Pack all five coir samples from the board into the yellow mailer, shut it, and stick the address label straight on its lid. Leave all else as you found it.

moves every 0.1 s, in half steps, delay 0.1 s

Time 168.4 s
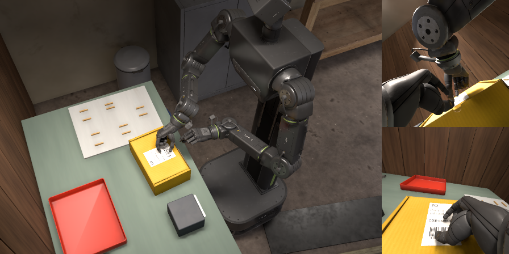C554 R483860477500585447401494490018t512518604i513561605m505537562r492533555l482533550e516837577 L502858487419555479548582530005t513474604i513448605m505463562r492467555l482467550e604842449

hold
Rt501500500
hold
hold
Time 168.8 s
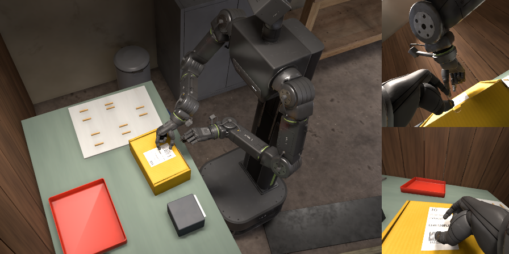C554 R483857477500585447401494490019t513517604i513561605m505537562r492533555l482533550e515837577 L502858487419555479548582530005t513474604i513448605m505463562r492467555l482467550e604842449

hold
R506484522t500497500i500504500 L518494491t500503500i500497500
R509470547t500491500i500509500e486484550 L534488480t500509500i500491500
R511456582t500486500i500514500e486476583 L555478468t500514500i500486500
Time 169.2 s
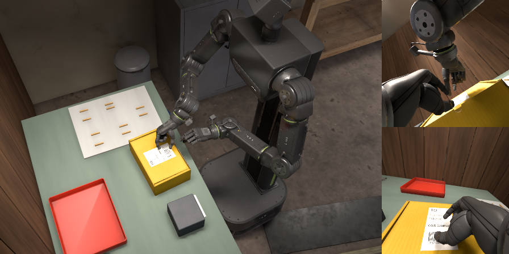C554 R483855480500585447401494490024t513514605i513565605m505537562r492533555l482533550e515837579 L504857486419555479548582530010t513477604i513445605m505463562r492467555l482467550e605841448

R514450607t500483500i500516500e487466609 L572472457t500517500i500483500e558478464
R514452625t500483500i500517500e493454629 L583466449t500518500i500483500e576472464
R515456633t500485499i500514499e498440644 L590466446t500518500i500483500
R514460637 L590464446t500518499i500483499
